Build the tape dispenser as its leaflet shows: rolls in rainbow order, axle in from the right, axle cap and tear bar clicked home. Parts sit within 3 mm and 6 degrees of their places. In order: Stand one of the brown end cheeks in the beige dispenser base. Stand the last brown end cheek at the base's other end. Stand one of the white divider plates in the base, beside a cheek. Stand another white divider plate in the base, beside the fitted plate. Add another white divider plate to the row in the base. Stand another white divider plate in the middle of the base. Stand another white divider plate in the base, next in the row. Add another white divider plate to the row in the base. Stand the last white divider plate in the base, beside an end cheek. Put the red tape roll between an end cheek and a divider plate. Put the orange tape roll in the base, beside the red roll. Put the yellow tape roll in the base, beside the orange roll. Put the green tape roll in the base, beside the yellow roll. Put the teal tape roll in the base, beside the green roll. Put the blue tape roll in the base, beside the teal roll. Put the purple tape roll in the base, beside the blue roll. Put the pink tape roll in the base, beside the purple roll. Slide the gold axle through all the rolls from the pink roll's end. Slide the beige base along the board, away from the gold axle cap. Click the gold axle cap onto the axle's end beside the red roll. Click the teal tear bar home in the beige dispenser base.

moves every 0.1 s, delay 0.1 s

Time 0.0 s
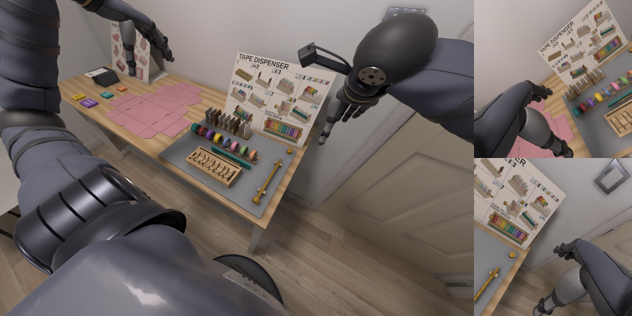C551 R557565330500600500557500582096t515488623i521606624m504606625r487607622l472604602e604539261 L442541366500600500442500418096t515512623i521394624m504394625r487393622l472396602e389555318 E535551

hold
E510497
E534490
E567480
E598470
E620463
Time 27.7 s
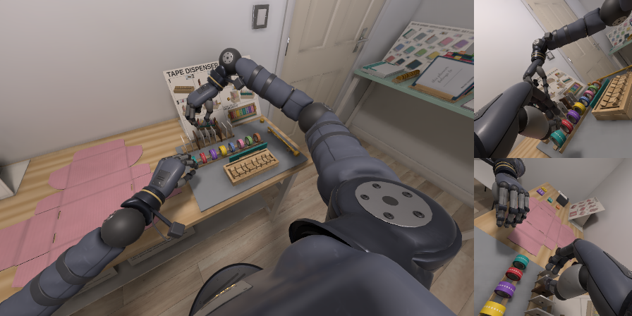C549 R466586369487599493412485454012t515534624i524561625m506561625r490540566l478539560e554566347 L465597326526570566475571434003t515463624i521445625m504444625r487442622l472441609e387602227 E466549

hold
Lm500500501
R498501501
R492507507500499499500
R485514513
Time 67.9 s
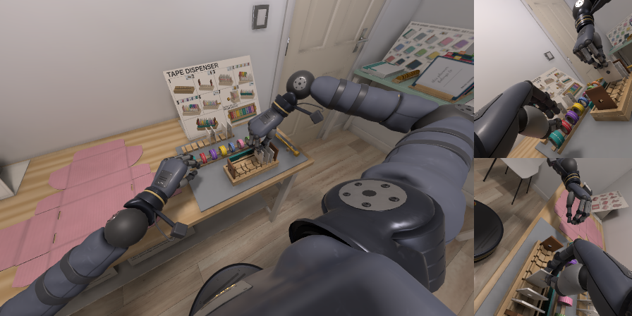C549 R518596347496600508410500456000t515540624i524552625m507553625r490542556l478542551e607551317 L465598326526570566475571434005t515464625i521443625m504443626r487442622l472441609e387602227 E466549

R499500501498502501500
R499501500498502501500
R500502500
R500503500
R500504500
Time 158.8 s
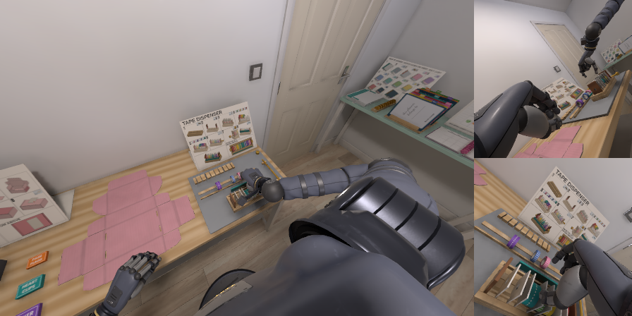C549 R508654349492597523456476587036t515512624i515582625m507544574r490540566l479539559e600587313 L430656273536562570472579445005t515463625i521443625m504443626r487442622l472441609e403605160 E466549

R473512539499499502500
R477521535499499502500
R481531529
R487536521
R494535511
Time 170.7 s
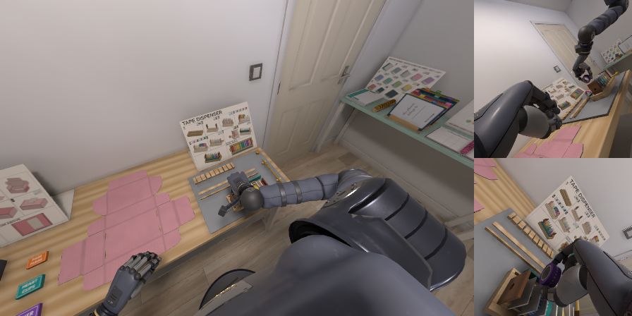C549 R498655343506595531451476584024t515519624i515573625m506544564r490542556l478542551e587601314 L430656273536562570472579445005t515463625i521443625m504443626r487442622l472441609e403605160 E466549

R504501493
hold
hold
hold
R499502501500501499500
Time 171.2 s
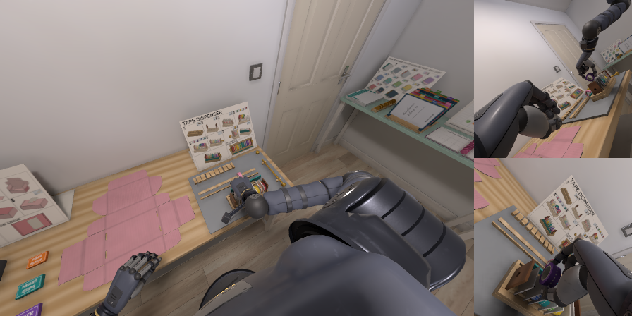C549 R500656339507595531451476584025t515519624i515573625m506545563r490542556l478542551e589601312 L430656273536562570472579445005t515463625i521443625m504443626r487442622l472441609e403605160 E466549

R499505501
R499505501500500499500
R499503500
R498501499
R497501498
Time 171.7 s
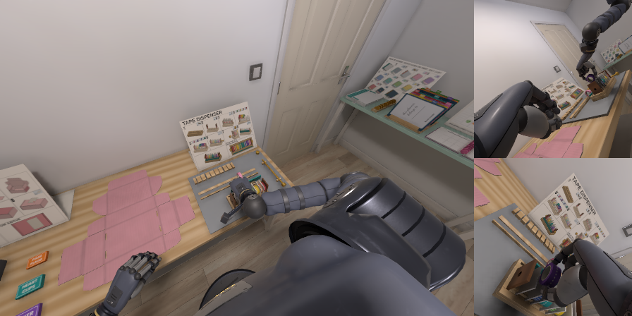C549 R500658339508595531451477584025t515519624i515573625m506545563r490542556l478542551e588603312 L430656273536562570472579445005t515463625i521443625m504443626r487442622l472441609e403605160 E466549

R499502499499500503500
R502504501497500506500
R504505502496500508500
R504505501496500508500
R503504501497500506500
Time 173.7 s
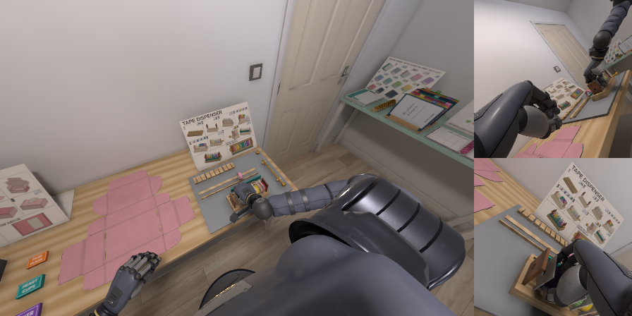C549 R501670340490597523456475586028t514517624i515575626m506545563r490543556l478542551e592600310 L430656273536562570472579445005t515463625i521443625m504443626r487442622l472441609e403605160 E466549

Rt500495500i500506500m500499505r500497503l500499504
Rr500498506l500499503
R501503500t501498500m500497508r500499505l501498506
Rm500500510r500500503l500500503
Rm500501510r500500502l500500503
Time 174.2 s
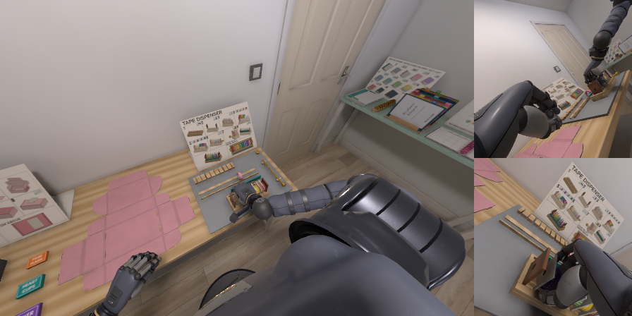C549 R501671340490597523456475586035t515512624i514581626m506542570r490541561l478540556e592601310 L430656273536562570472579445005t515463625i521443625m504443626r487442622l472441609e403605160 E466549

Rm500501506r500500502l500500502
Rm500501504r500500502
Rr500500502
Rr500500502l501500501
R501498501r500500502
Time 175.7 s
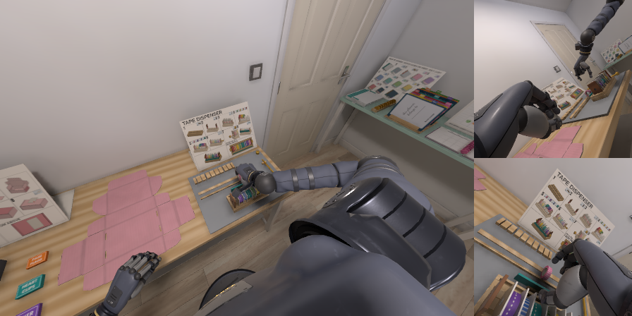C549 R503655360489597521455476586036t515512624i515581626m506544574r490540566l478539560e596588317 L430655273536562570472579445005t515463625i521443625m504443626r487442622l472441609e403605160 E466549

R501522544
R498532536
R497536523
R497536511
R498531503
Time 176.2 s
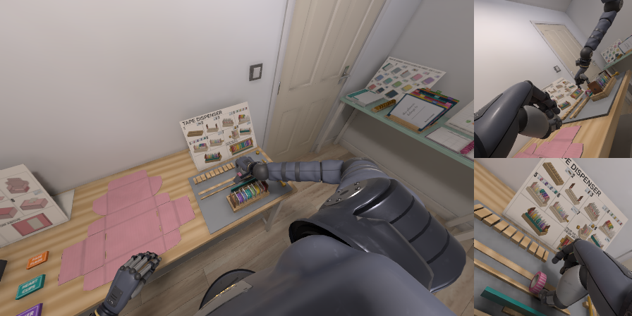C549 R503672377489597521455476586036t515512624i515581626m506544574r490540566l478539560e587596318 L430656273536562570472579445005t515463625i521443625m504443626r487442622l472441609e403605160 E466549

R499523500
R500513499
hold
hold
hold
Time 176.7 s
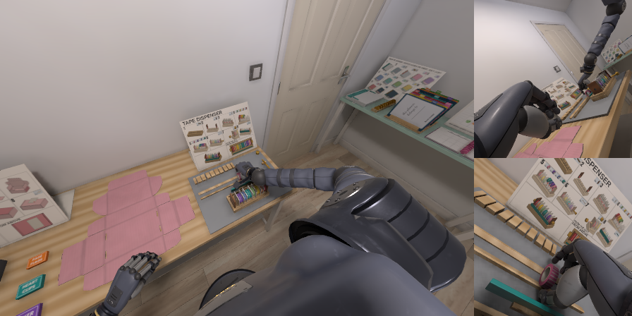C549 R503679377489597521455476586036t515512624i515581626m506544574r490540566l478539560e585601317 L430656273536562570472579445005t515463625i521443625m504443626r487442622l472441609e403605160 E466549

R499499498500499500500
R499499497t500504500i501496500
R499499498500499501500t500505500i501495500
Rt500505500i500495500
Rt500504500i500495500
Rt500504500i500495500
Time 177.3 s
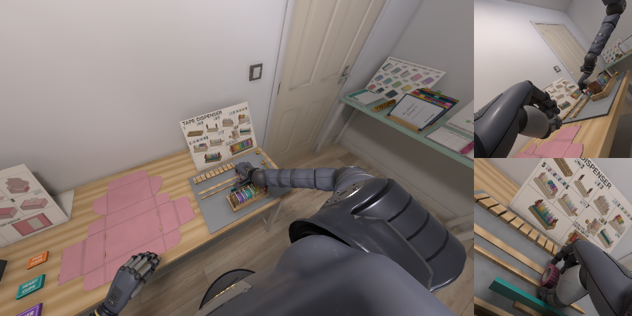C549 R502678376488597521454476585028t515517624i515576626m506544574r490540566l478539560e585600317 L430656273536562570472579445005t515463625i521443625m504443626r487442622l472441609e403605160 E466549

Rt500504500i500494500
R500498500t499500500i500498500
R500489500t500505499i500494499m500500499l501500499
R500478499t500509499i501490498m500500497r500500497l501500497
R499467497500500499500t501512498i501489498e510480510
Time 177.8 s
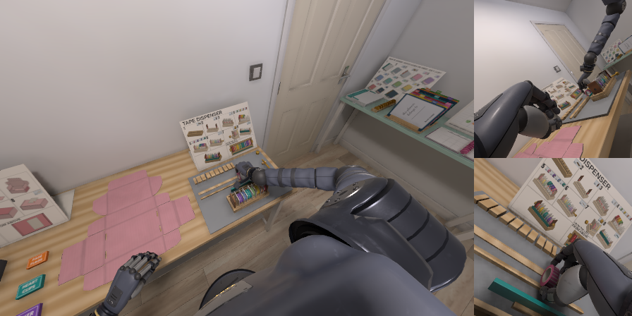C549 R502675376488597521454476585025t515518624i515573626m506544574r490540566l479539560e587598317 L430656273536562570472579445005t515463625i521443625m504443626r487442622l472441609e403605160 E466549

R497461492m500500497r500500497l501500497e510478510
R491467479501500497500t501513498i501488498m500500497r500500497l501500497e506489504
R485477466502500496500m500500497e499502499
R482485459503500495500m500500497r500500497l500500498e492511497
R482489457503501494500m500500497r500501497l500500498e488517496
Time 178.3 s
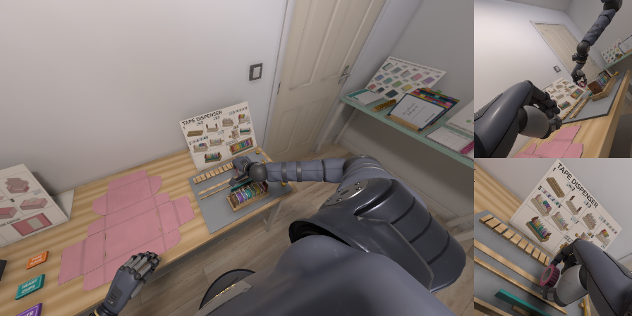C549 R497658365493597524453476585024t515519624i515573626m506544569r490540561l479539555e589594319 L430656273536562570472579445005t515463625i521443625m504443626r487442622l472441609e403605160 E466549

R485492457502501495500e488519495
R491495460502500496500i502487497m500500497r500501498l500501498e491516493
R498497464e497511492
R505498469501500499500
R508500475m500501498r500501499l500501499
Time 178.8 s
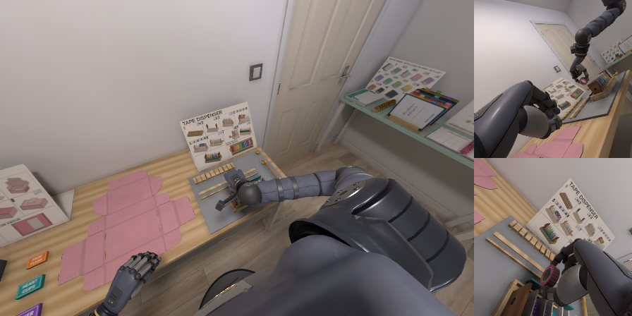C549 R493654343500596528452476584024t515519624i515572625m506544564r490541558l479540552e586601315 L430656273536562570472579445005t515463625i521443625m504443626r487442622l472441609e403605160 E466549

R508500481
R505500490
Ri501488498r499501499l500501499
R500501500
hold
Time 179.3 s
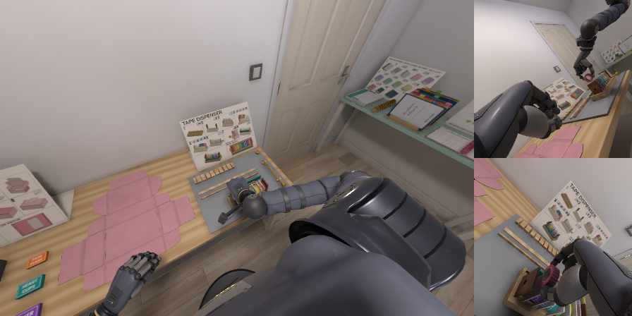C549 R495654336500596528452475584024t515519624i515572625m506545563r490542557l478541551e587602313 L430656273536562570472579445005t515463625i521443625m504443626r487442622l472441609e403605160 E466549

hold
R499502500500500499500
R498504501
R498505501499500499500
R499503500
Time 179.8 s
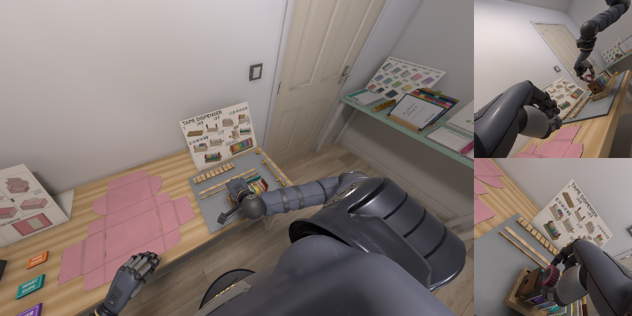C549 R495656336501596527452477584024t515519624i515572626m506545563r490543556l478542551e586603313 L430656273536562570472579445005t515463625i521443625m504443626r487442622l472441609e403605160 E466549

R499502499
R498501498
R498502499500500502500
R500503500498500504500
R503505501497501505500
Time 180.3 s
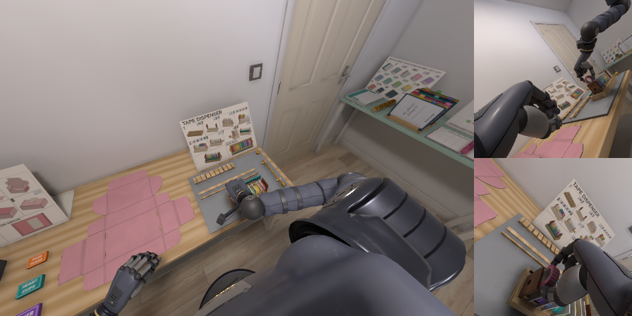C549 R494657336499597526452477585024t515519624i515572626m506545563r490543556l478542551e587603313 L430656273536562570472579445005t515463625i521443625m504443626r487442622l472441609e403605160 E466549

R504505502497501505500
R503504501498500504500
hold
R500500500
hold
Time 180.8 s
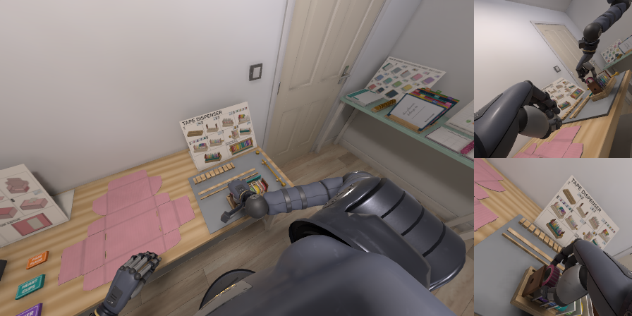C549 R495659336493597523454476586024t515519624i515572626m506545563r490543556l478542551e589601312 L430656273536562570472579445005t515463625i521443625m504443626r487442622l472441609e403605160 E466549

hold
R501507501499499502500
R503515501498499504500
R503519501
R500518500
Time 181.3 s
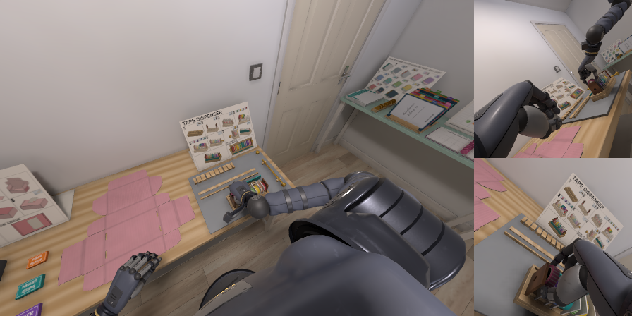C549 R496664337490597521454476586024t515519624i515572626m506545563r490543556l478542551e590601311 L430656273536562570472579445005t515463625i521443625m504443626r487442622l472441609e403605160 E466549

R499517499500500501500e497504499
R500515500t501509498i501491498e498503500
R500508501t500503500i500497500e499502499
Rt500499500i500501500e500501499
Rt500498500i500502500
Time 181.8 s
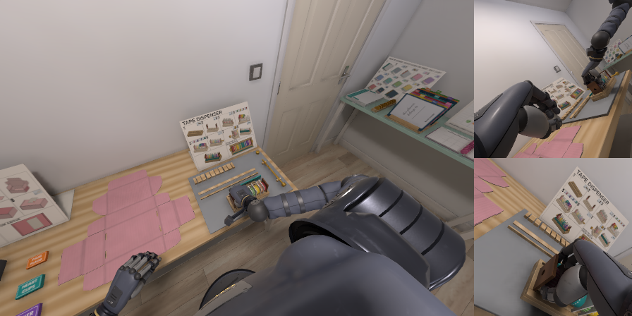C549 R495670337489597521454476586026t515518625i515573626m506545563r490543556l478542551e589603310 L430656273536562570472579445005t515463625i521443625m504443626r487442622l472441609e403605160 E466549

Rt500497500i500503500
R500501500t500496500i500504500
Rt500494500i500507500m500499505r500500503l500499504
Rt500497500m500500506r500499504l500499503
Rm500497508r500498507l501498506
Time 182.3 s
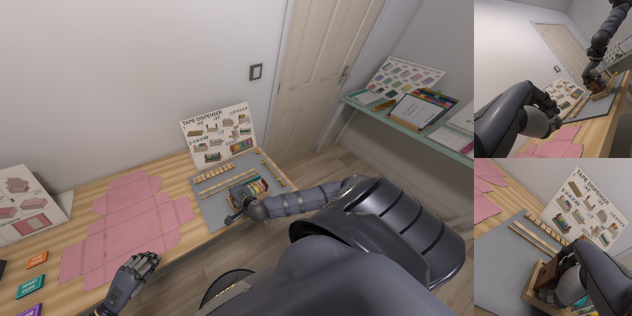C549 R495670337489597522454476586035t515512624i515580626m506544567r490542559l478541553e589603310 L430656273536562570472579445005t515463625i521443625m504443626r487442622l472441609e403605160 E466549

Rm500500509r500499504l501500503
Rm500500509r500501503l500500503
Rr500500502l500500502
Rm500501505r500500502
hold
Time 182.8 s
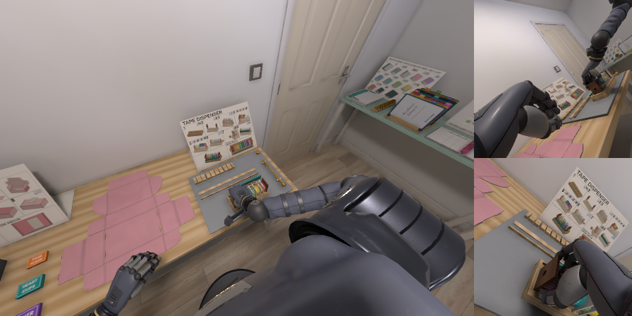C549 R495670337489597522454476586035t515512624i515581626m506543577r490541564l478540558e589603310 L430656273536562570472579445005t515463625i521443625m504443626r487442622l472441609e403605160 E466549

Rr500499501l501500501
R501499501r500499501
R501489501m499501501
R501477502m499500500r500500501l500499501
R500469501m500500497
R500469500m500500498
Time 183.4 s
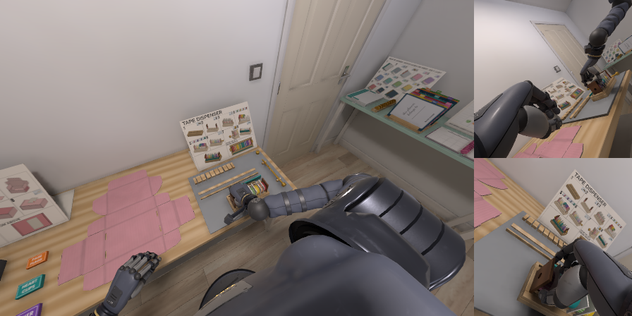C549 R496665337489597522454476586036t515512624i515582626m506544578r490540566l479539559e590601311 L430656273536562570472579445005t515463625i521443625m504443626r487442622l472441609e403605160 E466549

R499481500m500500498e505499496
R499494500m500500498e505511482
Re504517474
R500500499500499500500e503519471
Re502519469
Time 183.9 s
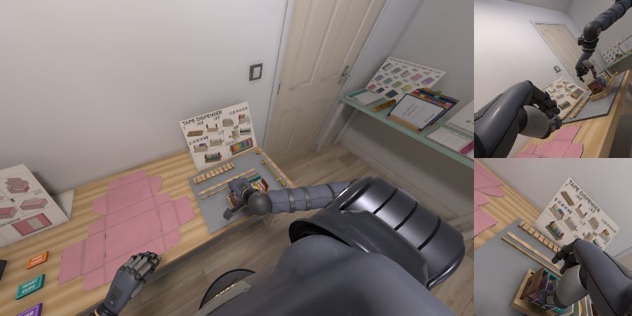C549 R495657337489597521454476586036t515512624i515582626m506544574r490540566l478539560e593605302 L430656273536562570472579445005t515463625i521443625m504443626r487442622l472441609e403605160 E466549

Re499520467
Re496520464
Re493520463
Re490520462
Re487519461
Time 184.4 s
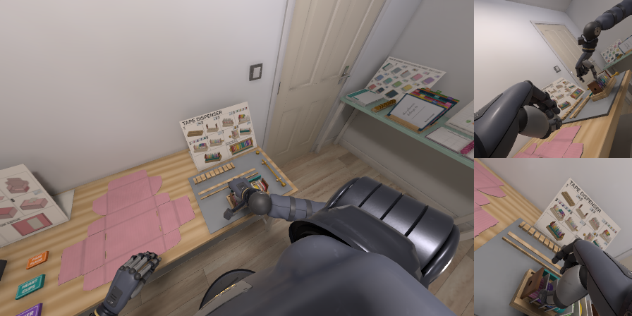C549 R495657337489597521453476585036t515512624i515582626m506544574r490540566l478539560e590616283 L430656273536562570472579445005t515463625i521443625m504443626r487442622l472441609e403605160 E466549

Re484518460
Re481516461
Re478515462
Re475513462
Re472511463
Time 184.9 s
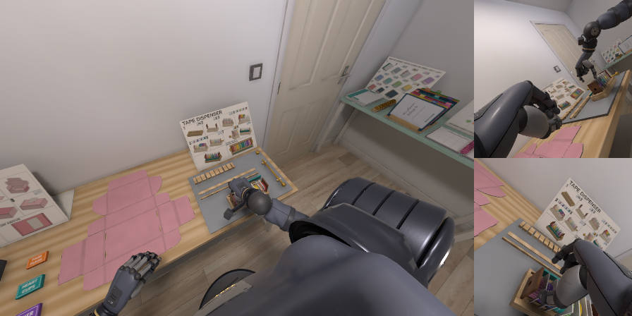C549 R496657337489597521453476585036t515512624i515582626m506544574r490540566l478539560e579624262 L430655273536562570472579445005t515463625i521443625m504443626r487442622l472441609e403605160 E466549

Re469509465
Re467507467
Re465505469
R502497502500499500500t500506500i500494500e477503481
R508488506501494498500t500512500i500488500e514499513
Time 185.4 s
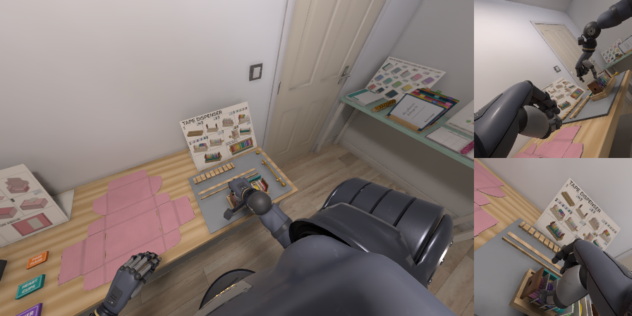C549 R496657337489597521454476585036t515512624i515582626m506544574r490540566l478539560e565628247 L430656273536562570472579445005t515463625i521443625m504443626r487442622l472441609e403605160 E466549

R515483512502488497500i500488500e542493536
R520489516503484497500t500511500i500491500e550486542
R521495517503482496500t500503500i500493500
R521497516503482496500t500503500
R521498515502482496500i500496499
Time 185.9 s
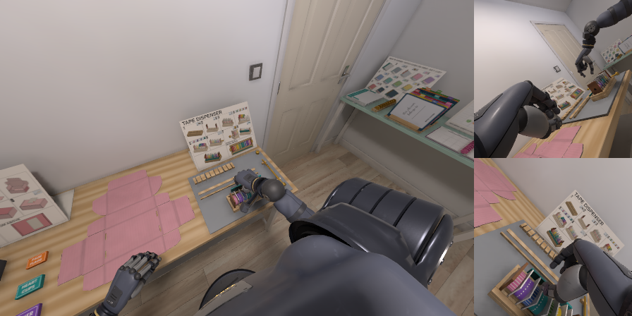C549 R504651344490597523431476568014t515526625i515567626m506544574r490540566l478539560e588619267 L430655273536562570472579445005t515463625i521443625m504443626r487442622l472441609e403605160 E466549

R521499515502482496500t500507499i501492498m500500499r500500498l501501498
R522499517503482496500t500503500i500500499m500500501r501500500l501500500
R523500517503482497500t500501500i500502500m500500501r500500501
R522501517502482497500m500500501r500500501l500500501
R522502516502482496500
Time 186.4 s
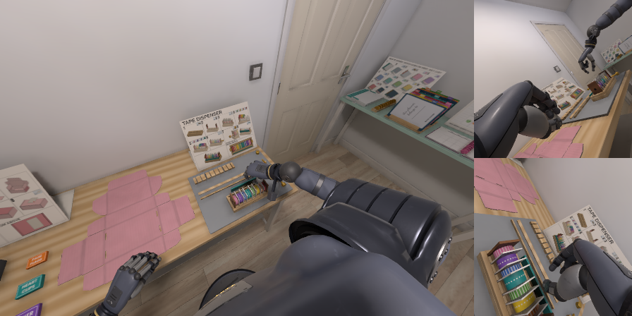C549 R517651353489596524410480539009t515529624i516564625m506544575r490540566l479539560e609591291 L430655273536562570472579445005t515463625i521443625m504443626r487442622l472441609e403605160 E466549

R522502516502483496500e510433547
R520502515502486497500e501452534
R518502515503488497500
R518503514503487497500
R519504514502485497500
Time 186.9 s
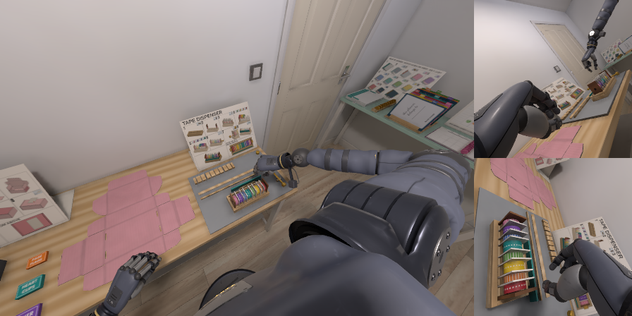C549 R529652362489596526402486511010t515529624i516565625m506544575r490540566l479539560e612574303 L430656273536562570472579445005t515463625i521443625m504443626r487442622l472441609e403605160 E466549

R520505514502484497500
R521507516502485496500
R521508517503485496500
R521508516503484497500
R522510516502485496500
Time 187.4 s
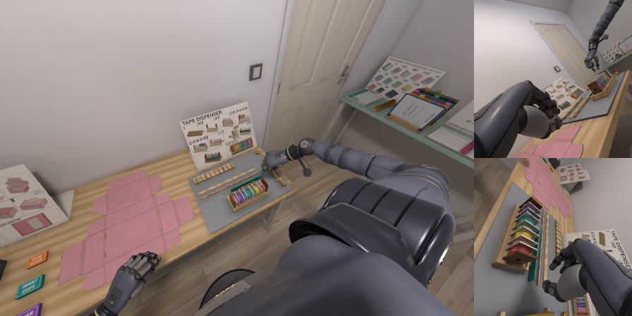C549 R539655369487596526402491484010t515529624i516565625m506544575r490540566l479539560e609582303 L430656273536562570472579445005t515463625i521443625m504443626r487442622l472441609e403605160 E466549

R522512517502485496500
R521516516503486496500
R518522514502488497500
R513527510501491497500
R508529506501494498500
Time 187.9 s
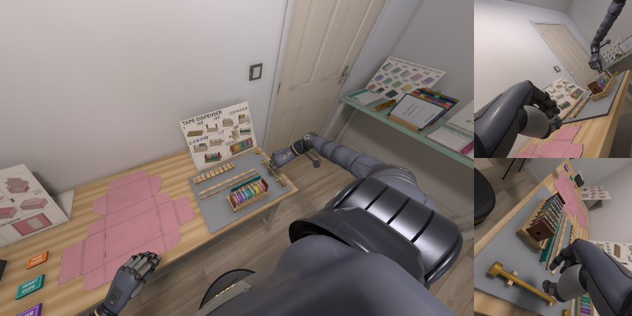C549 R551665379485595527410498456010t515529624i516565625m506544575r490540566l479539560e598593310 L430656273536562570472579445005t515463625i521443625m504443626r487442622l472441609e403605160 E466549

R504527502501497499500
R501523500
R501520500
R501517500
R500511500
